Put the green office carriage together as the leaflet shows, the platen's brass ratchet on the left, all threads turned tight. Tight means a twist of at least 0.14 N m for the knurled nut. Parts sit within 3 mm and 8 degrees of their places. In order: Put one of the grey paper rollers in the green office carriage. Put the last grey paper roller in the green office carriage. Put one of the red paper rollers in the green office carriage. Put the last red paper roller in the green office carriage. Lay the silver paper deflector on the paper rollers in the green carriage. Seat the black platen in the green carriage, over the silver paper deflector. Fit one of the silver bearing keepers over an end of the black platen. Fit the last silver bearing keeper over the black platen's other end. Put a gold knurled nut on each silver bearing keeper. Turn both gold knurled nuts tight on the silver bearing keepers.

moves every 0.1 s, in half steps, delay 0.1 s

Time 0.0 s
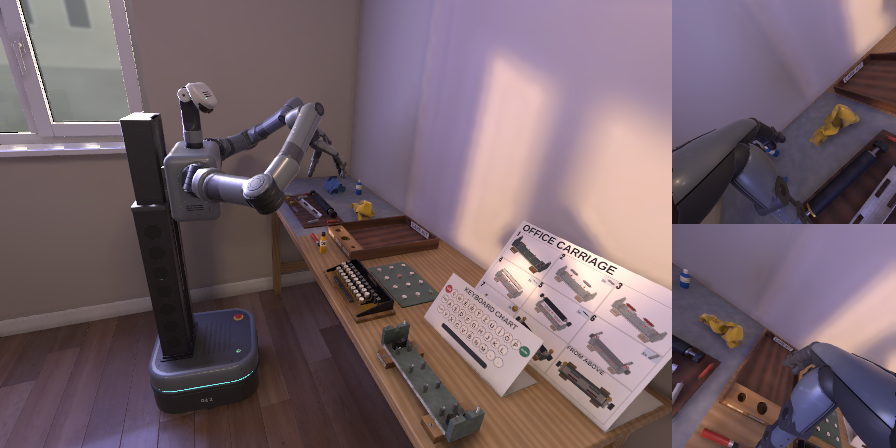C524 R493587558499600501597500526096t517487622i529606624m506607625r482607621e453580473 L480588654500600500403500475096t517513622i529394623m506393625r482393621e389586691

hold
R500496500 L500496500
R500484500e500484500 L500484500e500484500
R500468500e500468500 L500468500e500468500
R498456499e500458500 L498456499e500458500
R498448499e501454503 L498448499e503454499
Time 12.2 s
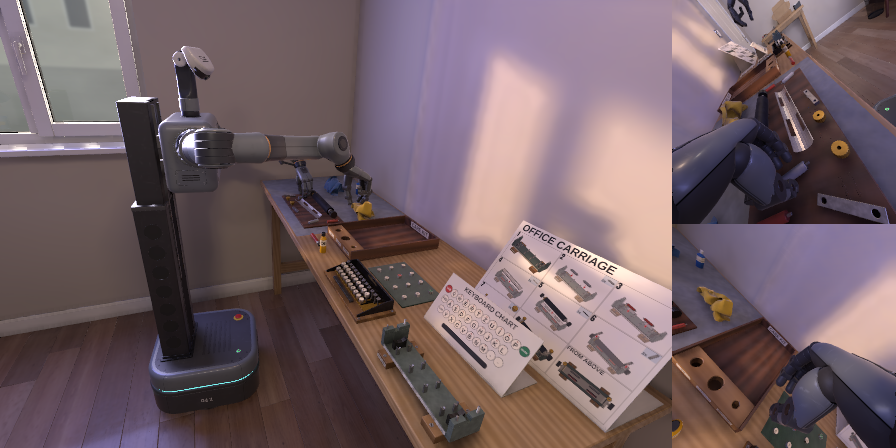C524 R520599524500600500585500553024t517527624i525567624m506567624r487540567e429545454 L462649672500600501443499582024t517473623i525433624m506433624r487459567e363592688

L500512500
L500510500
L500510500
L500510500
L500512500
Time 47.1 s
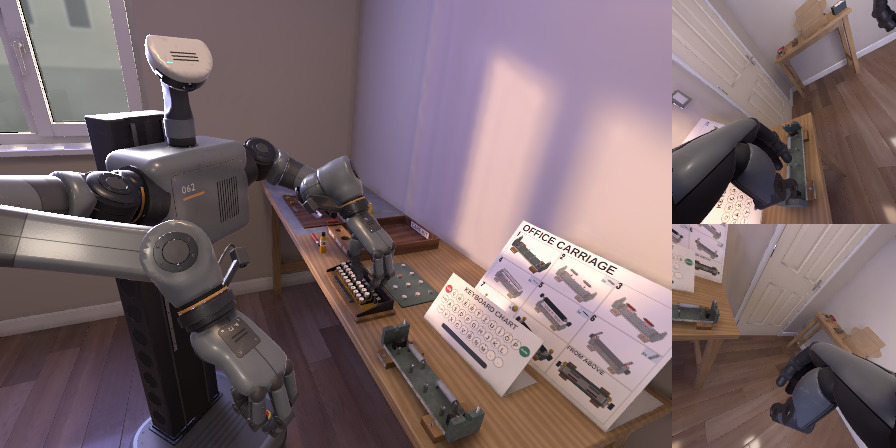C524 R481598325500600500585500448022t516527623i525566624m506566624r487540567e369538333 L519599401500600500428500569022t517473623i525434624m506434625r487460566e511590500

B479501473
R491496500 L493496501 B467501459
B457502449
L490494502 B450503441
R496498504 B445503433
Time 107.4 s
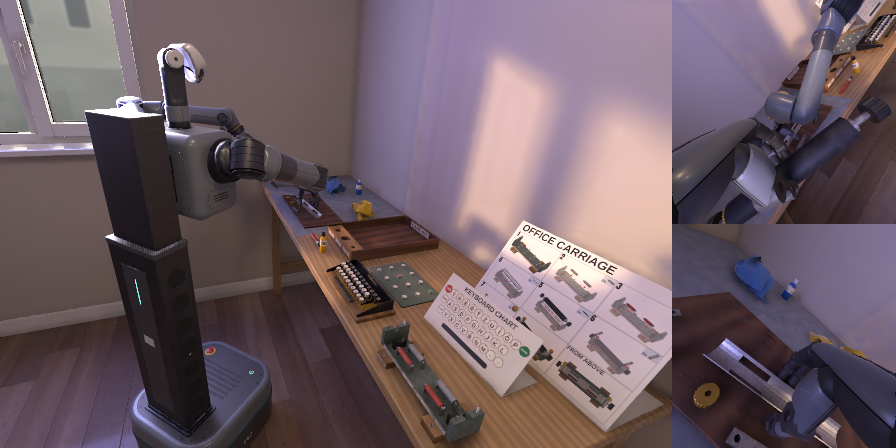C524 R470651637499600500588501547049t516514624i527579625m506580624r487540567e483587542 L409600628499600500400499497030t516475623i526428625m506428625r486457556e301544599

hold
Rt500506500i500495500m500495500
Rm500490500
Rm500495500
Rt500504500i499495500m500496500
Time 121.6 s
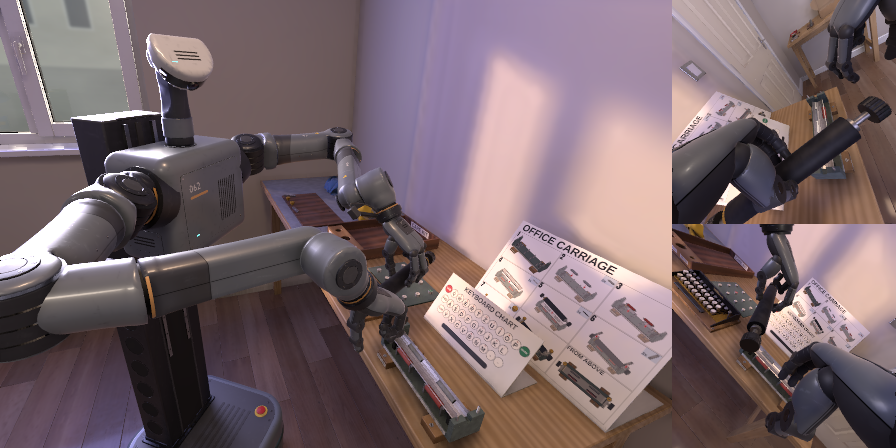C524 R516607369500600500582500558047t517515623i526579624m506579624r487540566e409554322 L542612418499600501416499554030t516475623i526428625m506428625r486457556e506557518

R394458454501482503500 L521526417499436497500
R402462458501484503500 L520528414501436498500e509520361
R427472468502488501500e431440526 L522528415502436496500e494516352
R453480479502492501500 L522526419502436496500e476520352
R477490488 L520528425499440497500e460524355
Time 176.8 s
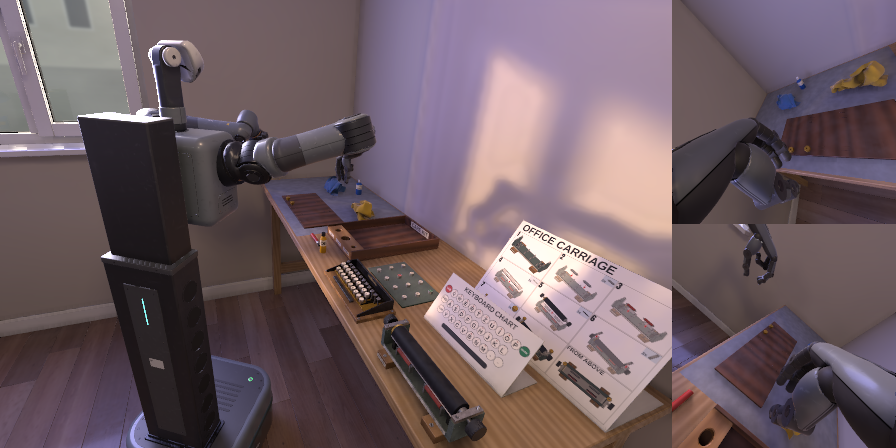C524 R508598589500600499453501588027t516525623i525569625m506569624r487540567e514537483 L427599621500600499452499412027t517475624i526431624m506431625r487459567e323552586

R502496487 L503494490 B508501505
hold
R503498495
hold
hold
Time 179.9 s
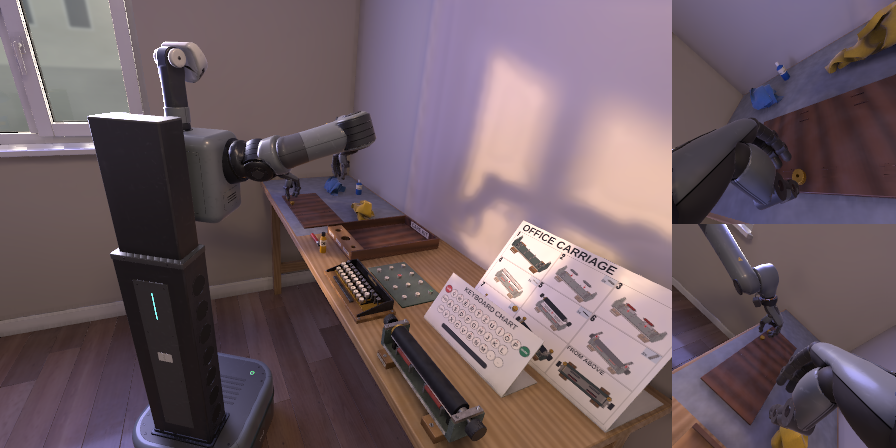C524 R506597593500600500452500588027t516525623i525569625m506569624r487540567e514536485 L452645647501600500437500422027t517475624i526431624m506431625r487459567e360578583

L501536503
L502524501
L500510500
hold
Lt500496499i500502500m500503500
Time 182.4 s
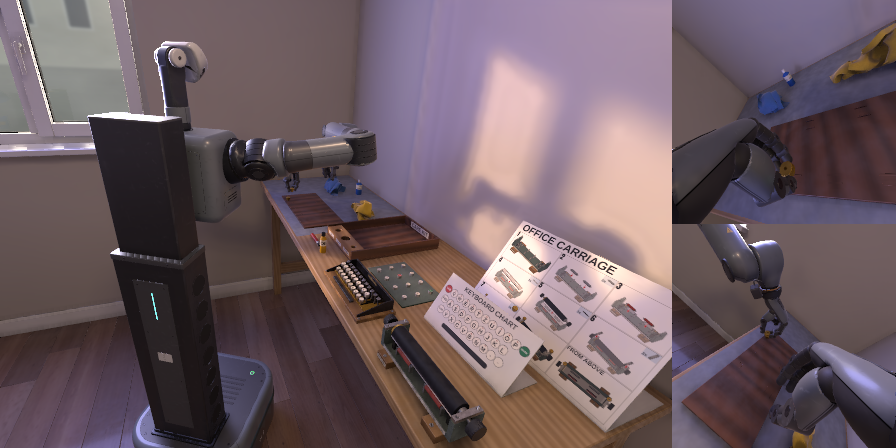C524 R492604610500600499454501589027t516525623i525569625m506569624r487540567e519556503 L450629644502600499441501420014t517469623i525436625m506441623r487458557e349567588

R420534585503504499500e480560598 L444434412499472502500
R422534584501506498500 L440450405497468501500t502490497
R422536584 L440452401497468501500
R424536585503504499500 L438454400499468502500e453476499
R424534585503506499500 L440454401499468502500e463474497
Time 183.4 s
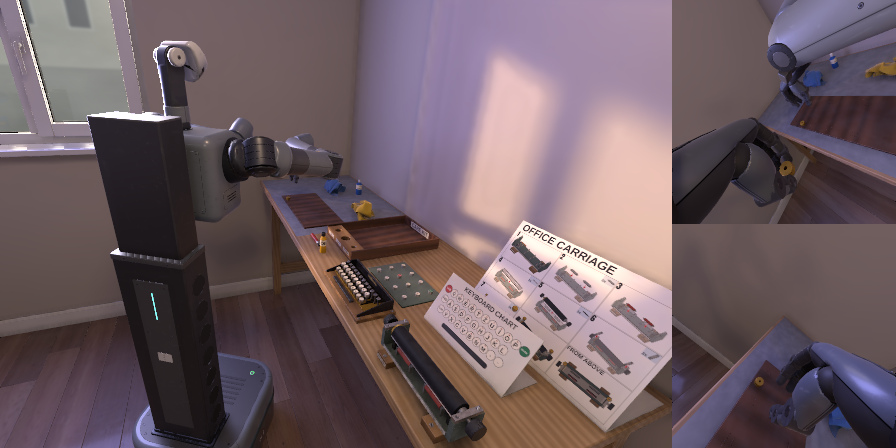C524 R448624656500600499462501592027t516525623i525569625m506569624r487540567e488578552 L420601597502600501488501401013t517468623i525436625m506441623r486457557e326556588

R462572544503502499500 L496498494t501493499m500502500
R484566523 L501500498499500502500t501494499i499506498m500501500
R499546506
R504524500
R503508499
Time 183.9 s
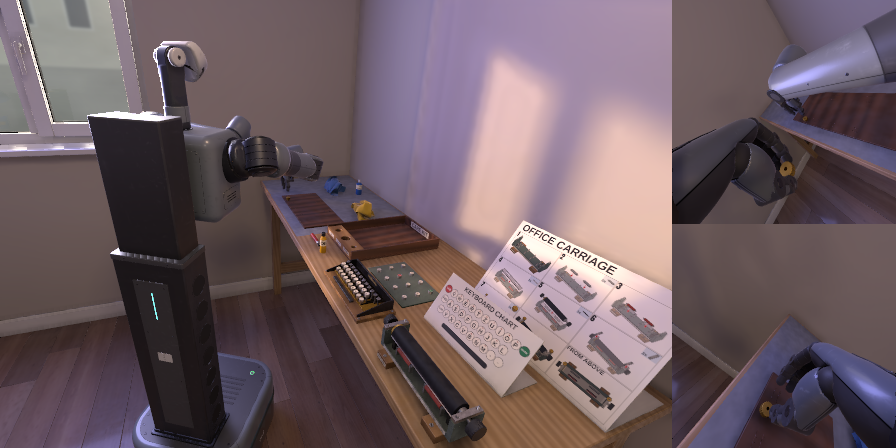C524 R441639664500600500463500593027t516525623i525569625m506569624r487540567e477583557 L419601596501600500490500401014t517469624i525436624m506441624r486457557e326556588

hold
hold
hold
hold
R505510498499500502500
R507524499
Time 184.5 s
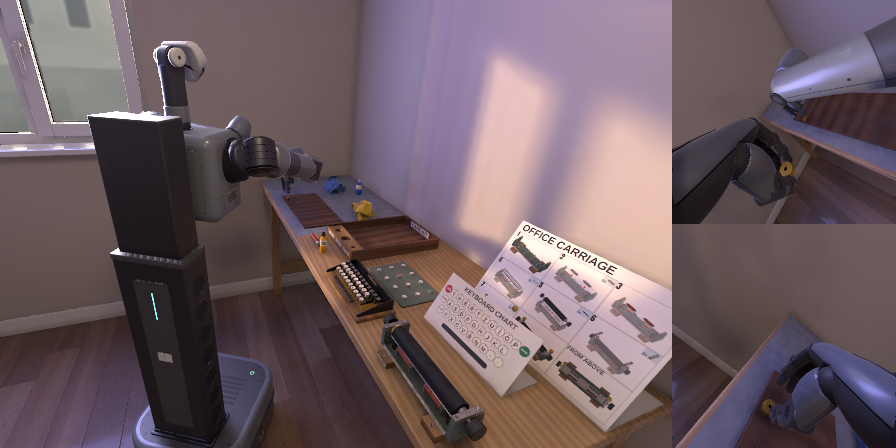C524 R441640664500600500463500593027t516525623i525569625m506569624r487540567e478583557 L419601596501600500490500401014t517469624i525436624m506441624r486457557e326556588

R507536499499500502500
R503542499
R501534498
R501520498
R500510500
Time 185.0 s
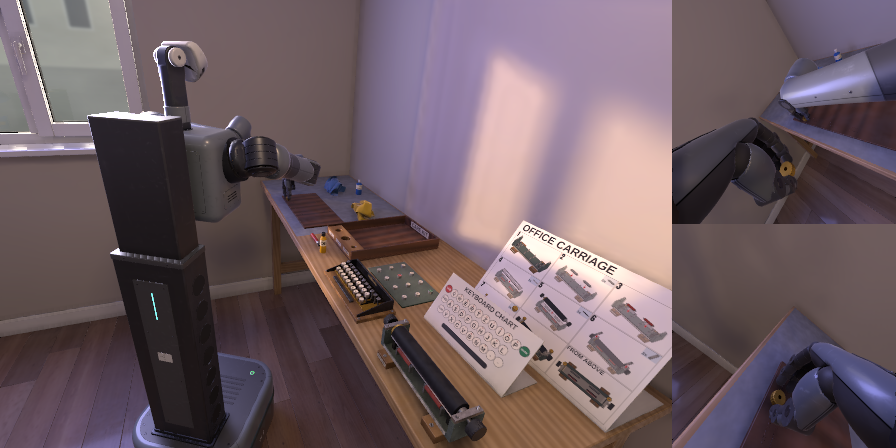C524 R443649664499600500463500593027t516525623i525569625m506569624r487540567e475587556 L419601596501600500490500401014t517469624i525436624m506441624r486457557e326556588

hold
hold
Rt500503500i500497500m500498500
Rt500509500i499491500m500492500
Rt500502500i500498500m500499500
Rt501506499i500498499m500498499r500500499
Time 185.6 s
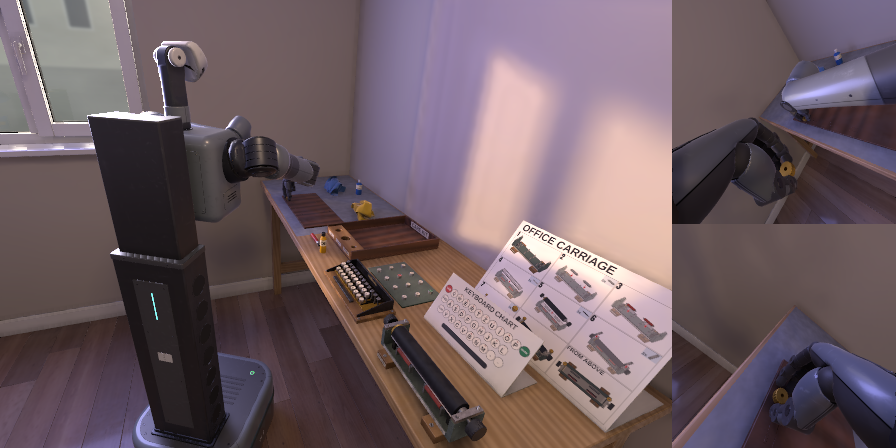C524 R443650664499600500463500593019t516529624i525564625m506565625r487540567e475587556 L419601596501600500490500401014t517469624i525436624m506441624r486457557e326556588

Rt501509498i500497499m500498499r500500497
Rt501506498i500497499
Rt500503500m500498500r500500497
Ri500496499r500500497
Rt501504499r500500497
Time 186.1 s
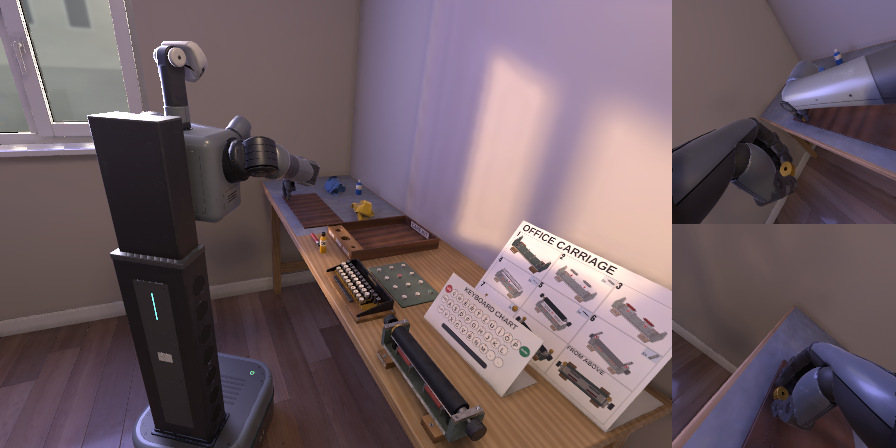C524 R443650664499600500463500593016t517531623i525564624m506563624r487540563e475587556 L419601596501600500490500401014t517469624i525436624m506441624r486457557e326556588

Rt501506498m500498499r500500497
Rt501507498i500496499r500500497
R500496500m500497499
R500480500i500495499r500501498e511486501
R500458500r500501498
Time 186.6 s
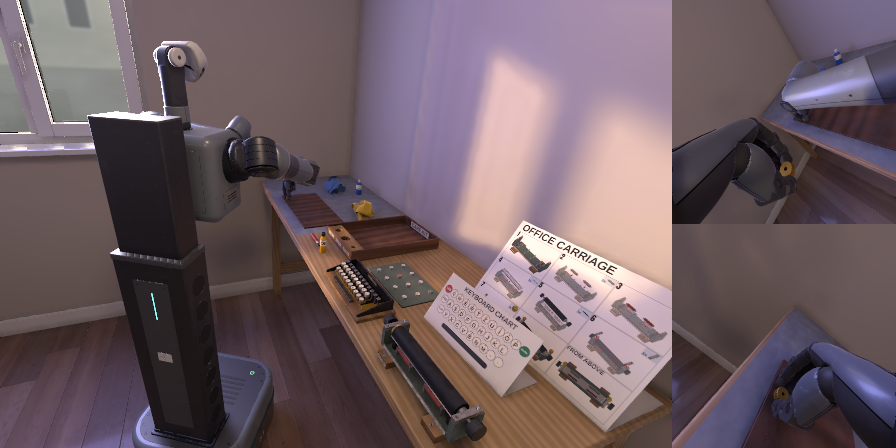C524 R443649664499600500463500593015t517532623i525564624m506563624r487540559e476586557 L419601596501600500490500401014t517469624i525436624m506441624r486457557e326556588

R501428498
R504404493500498500500r500501499
R516390477500488500500t501508498r500501499
R532396458500478500500t501509498i500495499m500497499
R551416434499466502500r500501499 L501498498
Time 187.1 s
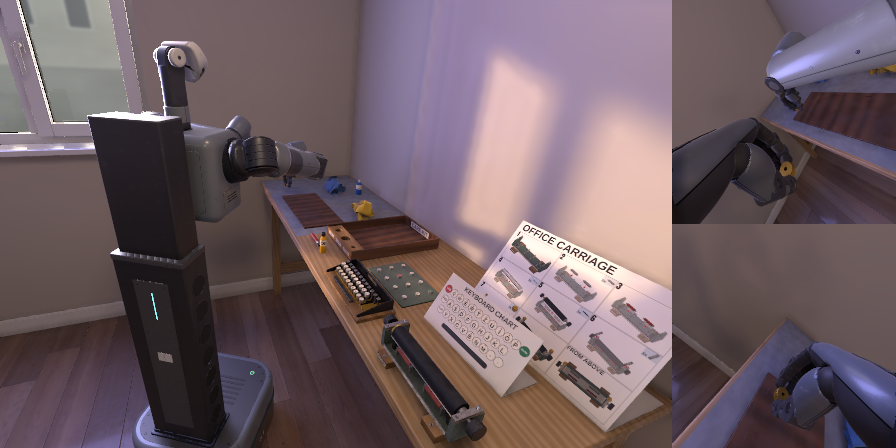C524 R445626661499600500457499590015t517532623i525563625m506563624r487542557e487577553 L419601596501600500490500401014t517469624i525436624m506441624r486457557e326556588

R563438415497456501500i500494498e579470441
R570450405497452501500
R570452405497450501500
R567454406498450499500
R567454406498450499500
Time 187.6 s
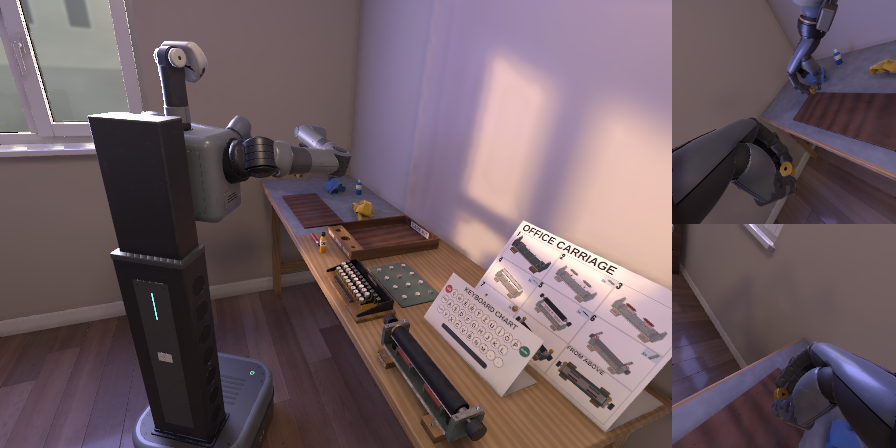C524 R463609637500600501424499566014t516532623i525563624m506563624r486543556e506570536 L419601596501600500490500401014t517469624i525436624m506441624r486457557e326556588

R565456410497454501500
R560460420497458501500
R544470439497468501500
R529480459497478501500
R514490480497488501500
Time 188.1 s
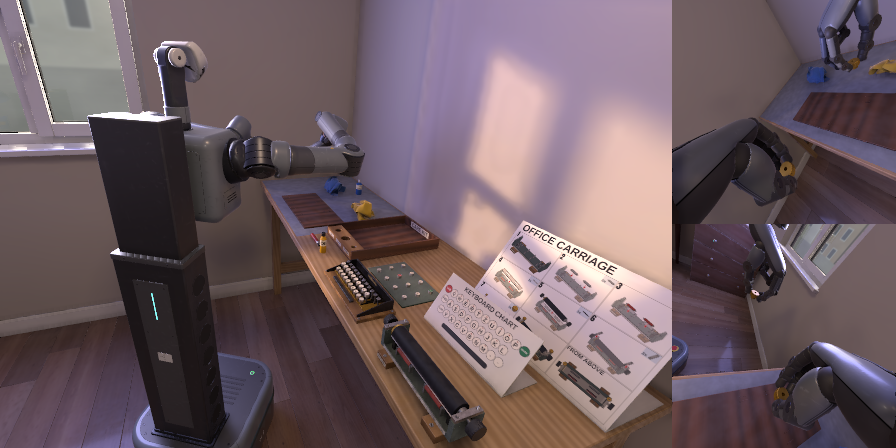C524 R478599617500600501406500534014t516532623i525563624m506563624r486543556e513565524 L419601596501600500490500401014t517469624i525436624m506441624r486457557e326556588

hold
hold
hold
R500500500
hold
hold
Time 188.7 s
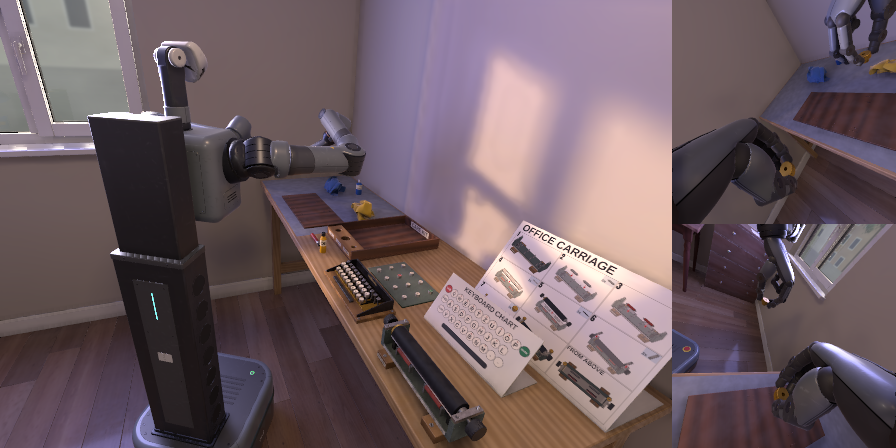C524 R479598615500600500405500531014t516532623i525563624m506563624r486543556e513565525 L419601596501600500490500401014t517469624i525436624m506441624r486457557e326556588

hold
hold
hold
R500502500
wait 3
R498498499 B497500504
Li500505499m500502499 B487500516
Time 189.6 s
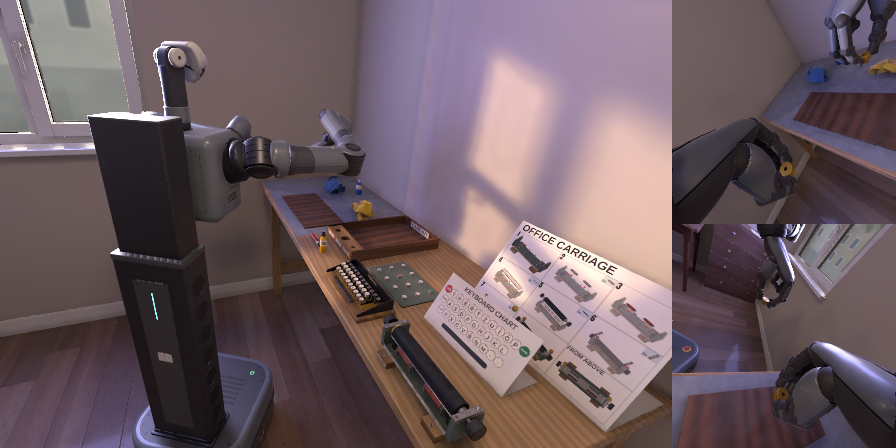C524 R479599615500600500405500531014t516532623i525563624m506563624r486543556e513566524 L419601596501600500490500401014t517469624i525436624m506441624r486457557e326556587

B475499534
R495494493t503509498m500496499 L495496493 B463498551
R490492493 L491494491 B455497562
B451497565
R499498497 B451497563
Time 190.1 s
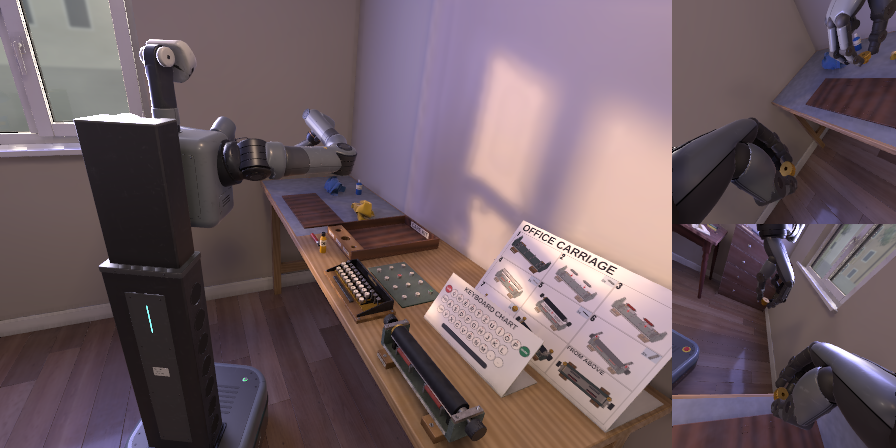C524 R453598611500600500401500514014t517532623i525563624m506562624r486543556e500566527 L398601582501600500506500400014t517469624i525436625m506441624r486457557e305556553

B455497557
B463498546
B475499531
R502504505t500509497m500497499 B487499514
R506504505 L504504506 B494500499
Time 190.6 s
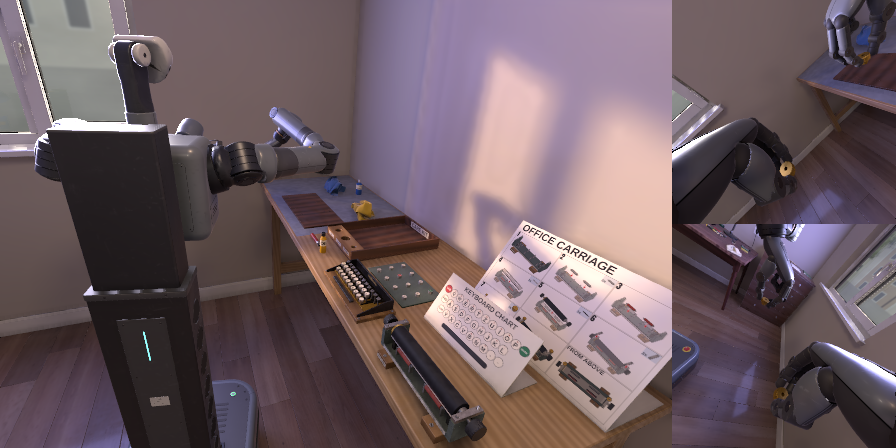C524 R427598599500600500400500496014t518532623i525563624m506562624r486543556e491566527 L378600561501600501524500403014t517469624i525436625m506441624r486457557e293556522

B490500486
L504500502 B480500475
R503494490 L504494491 B469501465
R503490486 B460501454
R504492488 B452502446
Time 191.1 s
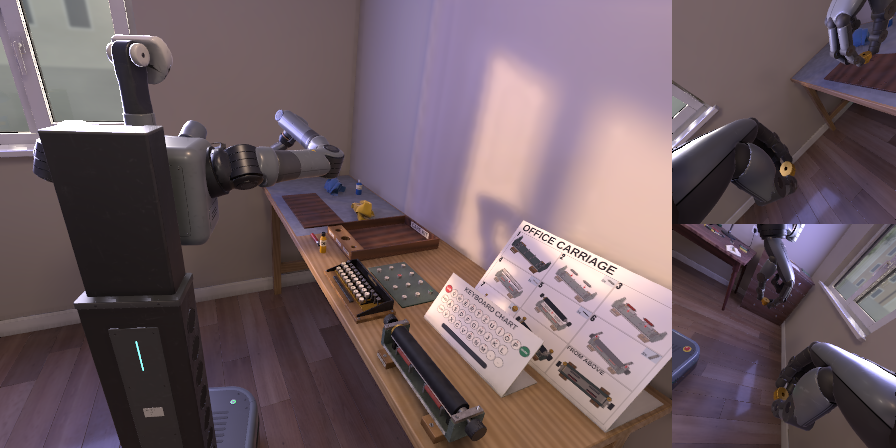C524 R441599587500600499400500504014t516532623i525563624m506562624r486543556e500565503 L389601553501600500517499401014t517469624i525436625m506441624r486457557e303556518

B445503438
R501500498 B440504432
L502498496 B437504430
B434505427
B434505426
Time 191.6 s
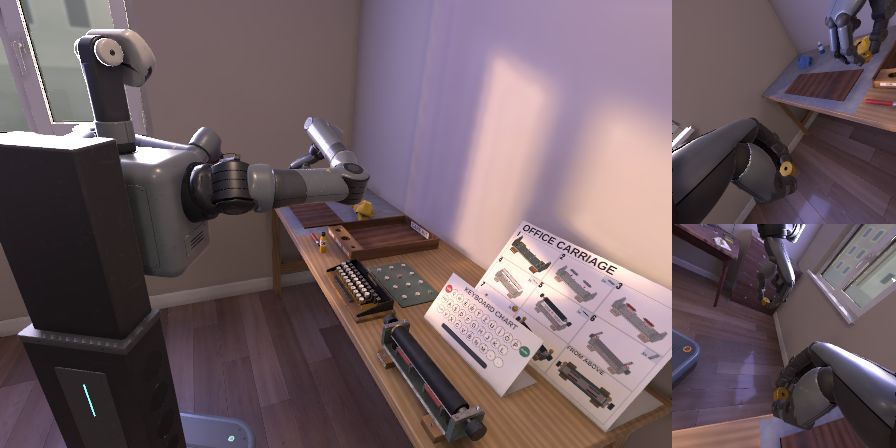C524 R476599536499600500404500528014t516532623i525563624m506562624r486543556e512565439 L417601516501600500492500400014t517469624i525436625m506441624r486457557e326556504

R498498499 B434505428
B436505433
B440504436
B445504441
R497498501 B452503449
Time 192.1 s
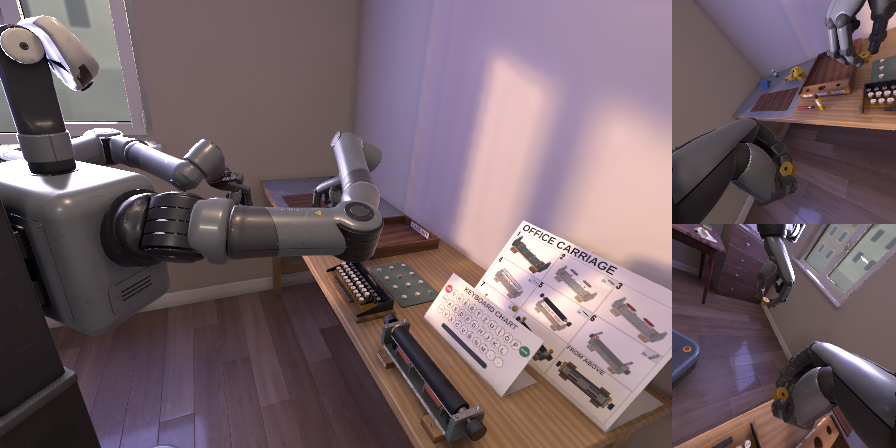C524 R498598474500600500415499553014t516532623i525563624m506562624r486543556e507566372 L435601470501600500466500406014t517469624i525436625m506441624r486457557e345556484

L499502506 B459502457
R497500505498500499500 B468502468
L498502508 B477501477
L499502506 B487501488
R499504506 L499502506 B498501495
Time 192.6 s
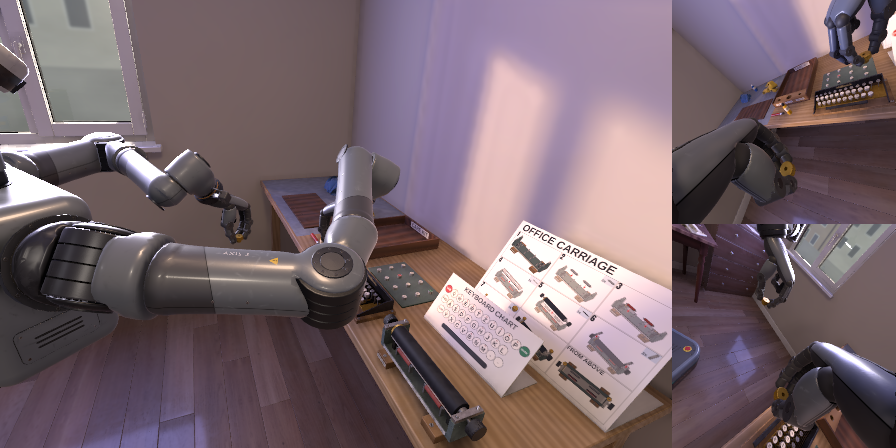C524 R501598440500600500424500564014t516532623i525563624m506562624r486543556e499565343 L439600445501600500453500412014t517469624i525436625m506441624r486457557e350556473

R500504509 B508501489
B517501475
R506502501 B527500459
L505502498 B536499445
L508500497 B543498435
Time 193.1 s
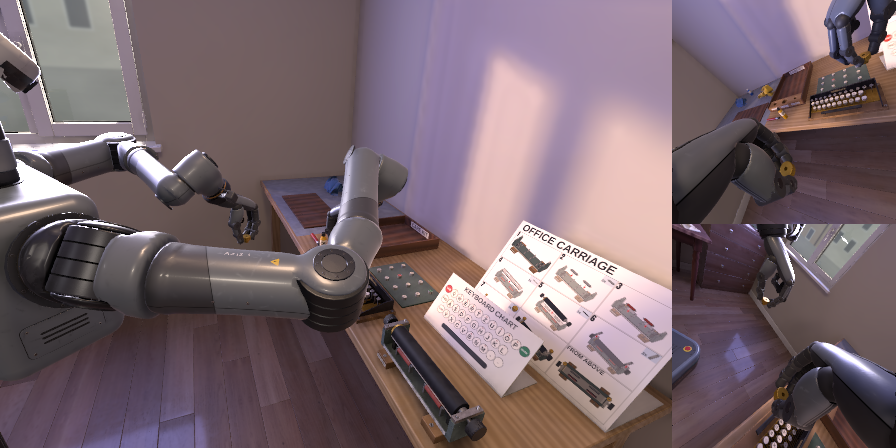C524 R512598438500600500428501570014t516532623i525563624m506562624r486543556e504565341 L450601448501600500447500415014t517469624i525436625m506441624r486457557e367556483

R504504500 B549497428
B553496424
R501500498 L501500498 B556495421
B556495421
L500500496 B556495423
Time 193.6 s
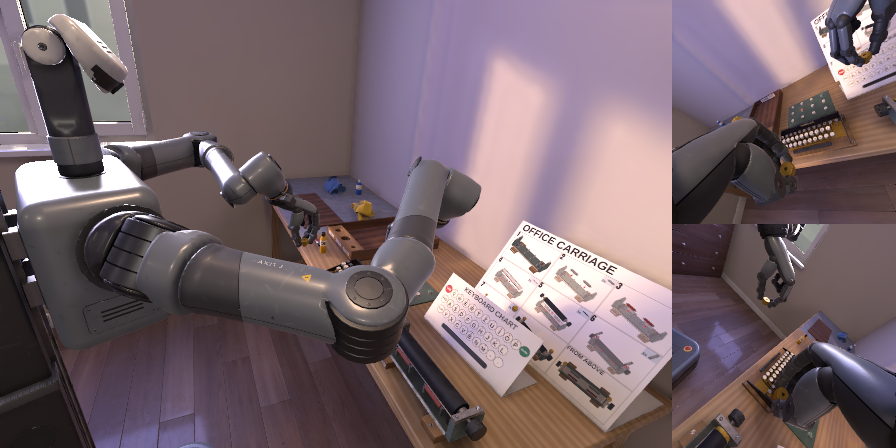C524 R544598421500600500447500585014t516532623i525563624m506562624r486543556e512565330 L486601445501600499428500430014t517469624i525436625m506441624r486457557e410556498

B552495429
B548496436
R496496500 B543496446
L496498500 B534497458
B525498469
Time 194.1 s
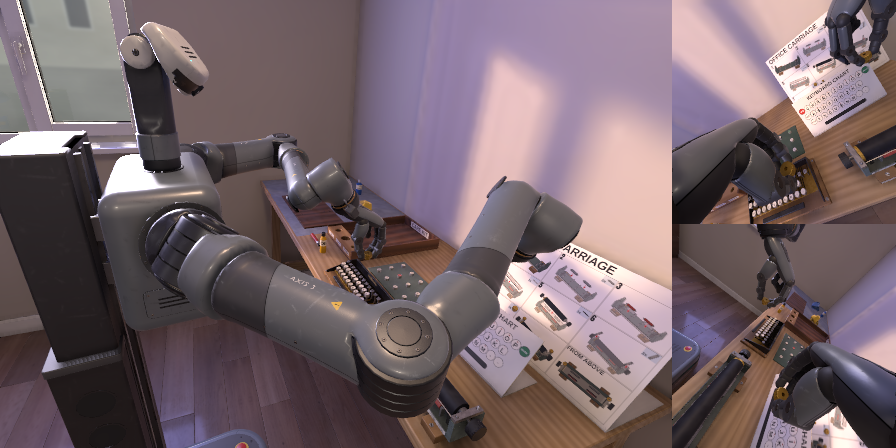C524 R576599391500600500473500596014t516532623i525563624m506562624r486543556e519565312 L527601430500600499412500453014t517469624i525436625m506441624r486457557e471556503

R495496502 L495496502 B516498482
hold
R494496504
hold
hold
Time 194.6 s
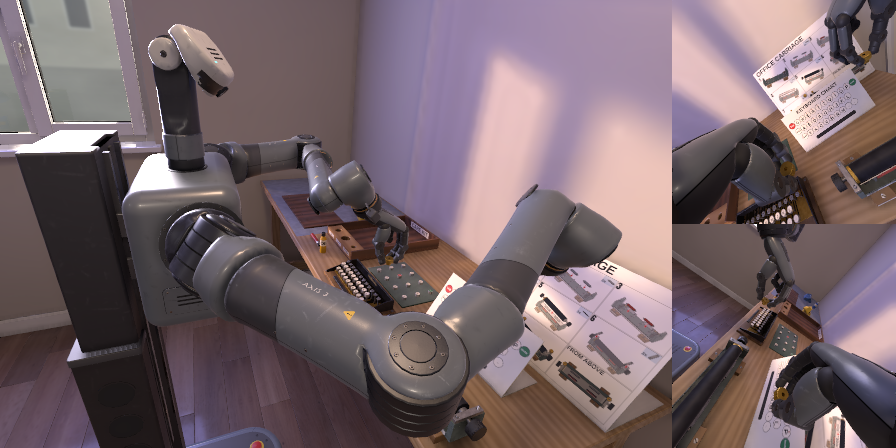C524 R580598387500600500477500597014t516532623i525563624m506562624r486543556e520566311 L533601428500600499410500457014t517469624i525436625m506441624r486457557e478556503

Rt502509498i500495499m500496498
L502502501
hold
L497498501
hold
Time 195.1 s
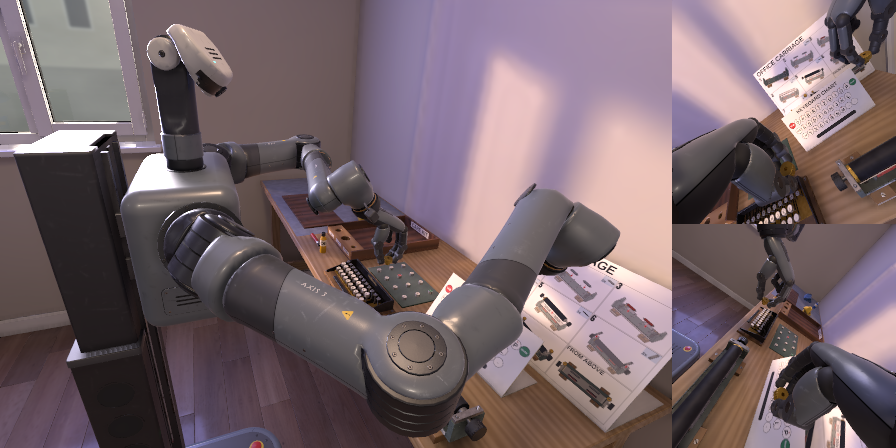C524 R580599387500600500477500597014t517532623i525563625m506562624r486543556e520566311 L533601428500600499410500457014t517469624i525436625m506441624r486457557e478556503

hold
R497510487500492500500 B500500500
R491524473500482500500
R484540452500472500500
R478552436500460500500
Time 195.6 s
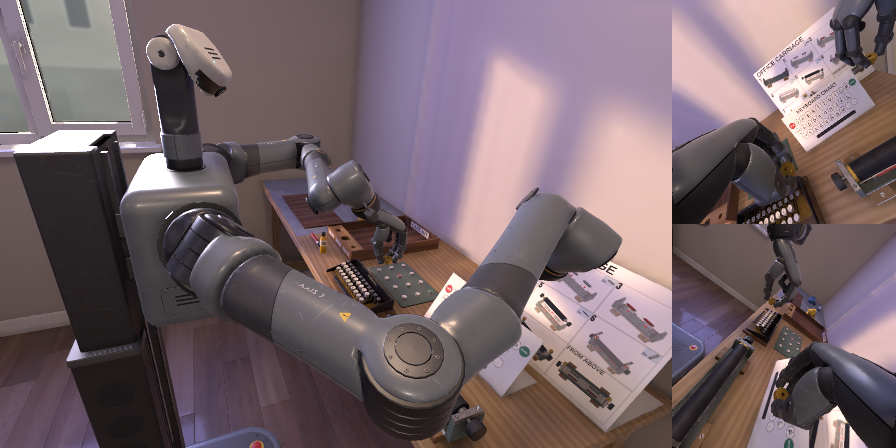C524 R579602383500600500468500595014t517532623i525563625m506562624r486543556e519567309 L533601428500600499410500457014t517469624i525436625m506441624r486457557e478556503

R476564423499452502500
R474572418499448502500
R475572425499452502500
R478566437499460502500
R487552460499474502500
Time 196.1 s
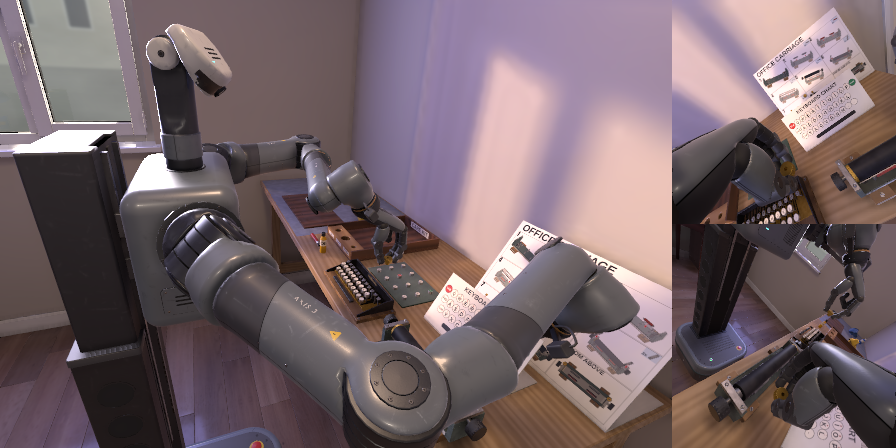C524 R572620362500600500431500572014t517532623i525563625m506562624r486543556e515572305 L533601428500600499410500457014t517469624i525436625m506441624r486457557e478556503

R493540483
R499522497498498499500
R500506500
Rt500509498
hold
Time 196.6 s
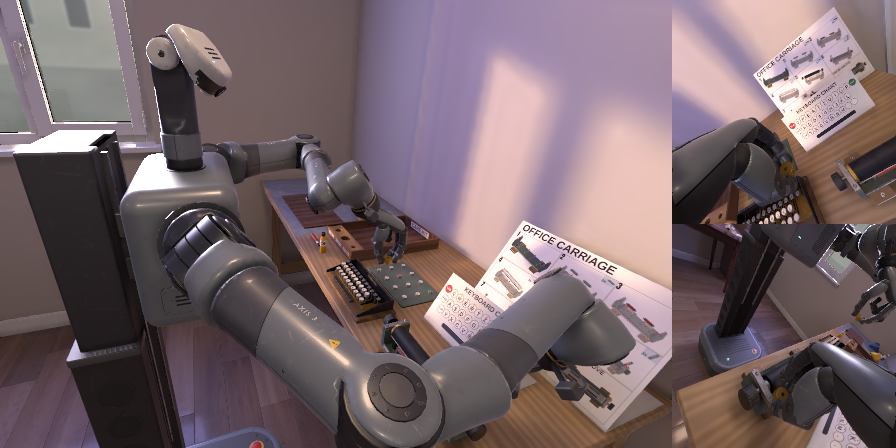C524 R571628358500600500425500566014t517532623i525563625m506562624r486543556e514574305 L533601428500600499410500457014t517469624i525436625m506441624r486457557e478556503

hold
Rt501507498i500496499m500497499
Rt501506498i500497499m500498499
hold
hold
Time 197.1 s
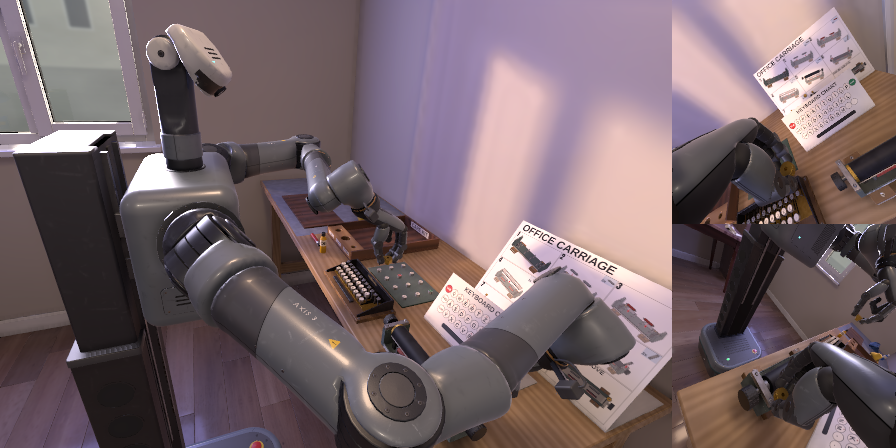C524 R571628358500600500425500566015t516532623i525563625m506562624r486543556e514574305 L533601428500600499410500457014t517469624i525436625m506441624r486457557e478556503

R498504499r500500501
R498510499
R497512501
R497510501497500501500
R500510500
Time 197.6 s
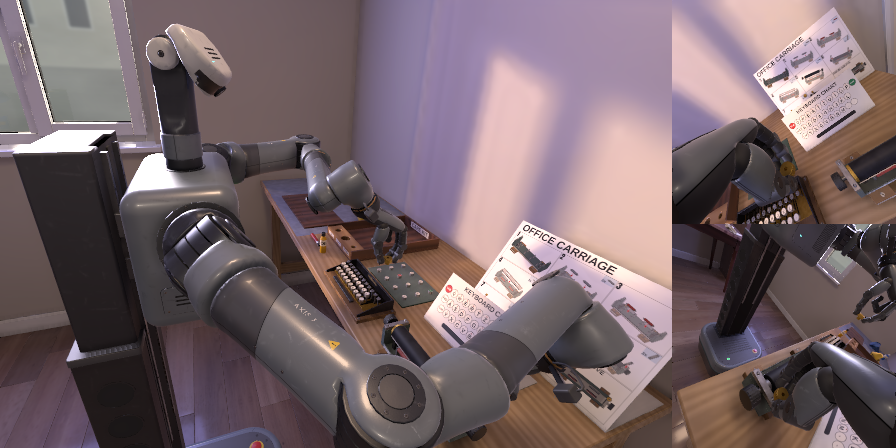C524 R571630358500600500425500567015t516532623i525563625m506563624r486543557e514575305 L533601428500600499410500457014t517469624i525436625m506441624r486457557e478556503

R500510500
R500510500
Re500496500
hold
hold
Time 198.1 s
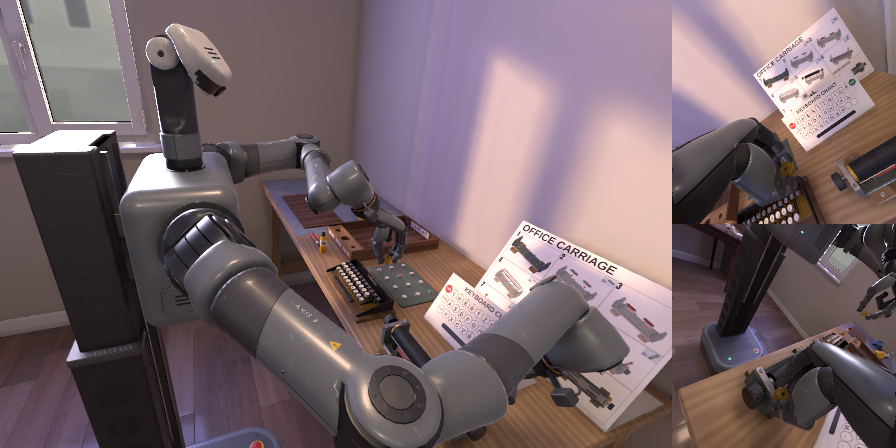C524 R571632358499600499425500567015t516532623i525563624m506562623r486543557e515575306 L533601428500600499410500457014t517469624i525436625m506441624r486457557e478556503

hold
hold
Rt501507498i500496499m500497499 L508514493500492500500
Rt501506498m500498499 L518534482500484500500
L533558470498472499500
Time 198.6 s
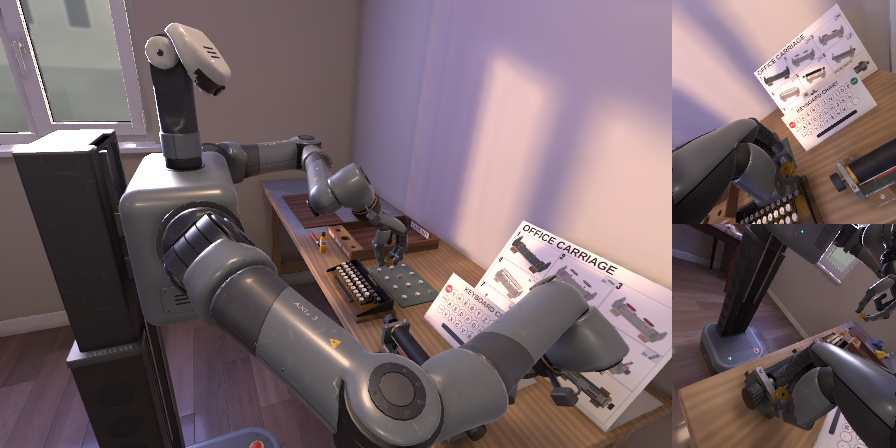C524 R571632358500600499425501567015t516532623i525563624m506562623r486543557e515575306 L535604426500600499412500452014t517469624i525436625m506441624r486457557e481558500

Rt501506499 L545576460498462499500
R500500500m500498500 L546586456498460499500t500493498i500506498
L540586460497462496500t500492498i500507498m500502499e534544423
Rt501507498 L526570475497476496500t501491498m500503499e519532449
Rm500497499r500500499 L512548490499490497500
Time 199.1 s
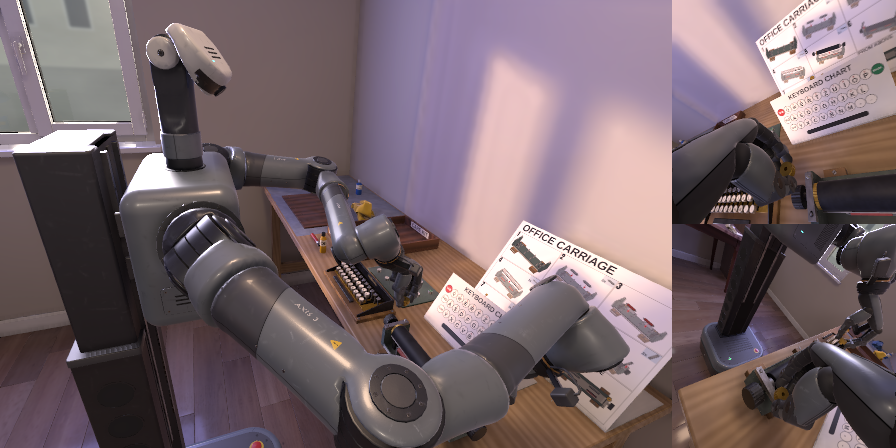C524 R571632358499600499425500567015t517532623i525563624m506563624r486543557e514575306 L545626416501600498432499427013t516469624i525437625m506442624r486457557e490569481

Rt501508498i500495499m500496499 L503524499
Rt501509498 Lt501492498m500502499
Lt501494498i500506498m500501499
hold
Rt501506498i500497499m500498499
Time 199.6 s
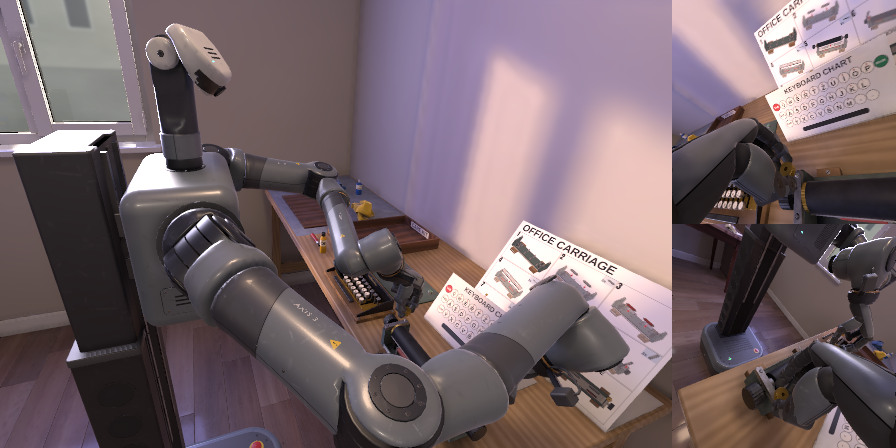C524 R571632358500600499425500567014t517532623i525563625m506562624r486543556e514575306 L546629415502600497433499426014t517470623i525437624m506442623r486457557e490571480

Li500505499
L500500500
Rr500500501
hold
L500504500502498501500
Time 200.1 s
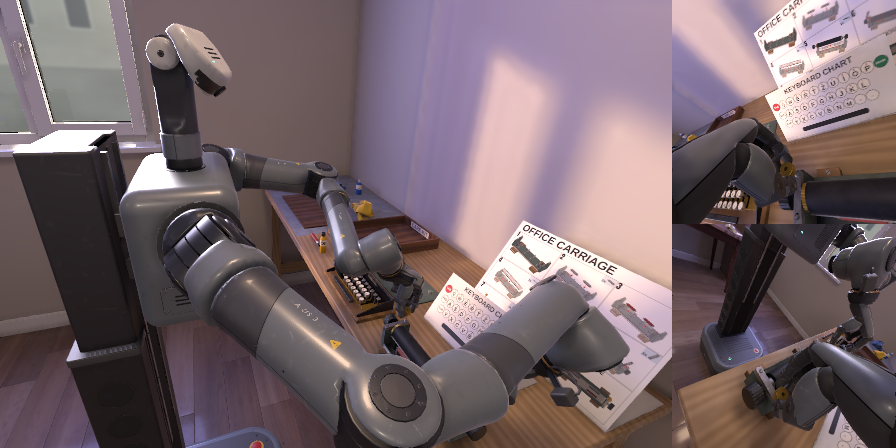C524 R571632358499600499425500567015t517532623i525563624m506562624r486543557e515575306 L546629415502600497433499426014t517469623i525437625m506442623r486457557e490571480

L502508501503498504500
L502510501504500504500
L501512498
L501510498502500501500
L500510500502500501500
